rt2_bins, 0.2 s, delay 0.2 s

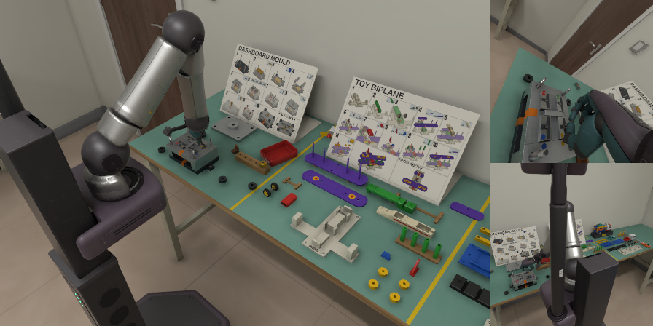R 466 180 99, 20 12 -97, 46 86 21, 0, tips 18 36 106, 20 53 108, 7 45 65, -10 41 58, -22 41 53. Base. Camera -232 -829 941, 52 58 -63, 69 -72 -8

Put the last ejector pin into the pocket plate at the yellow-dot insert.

0 129 127 128 127 132 128 254 128 128 128 128 128 128 128 128 128 128 128 128 128 128 128 128 128 128
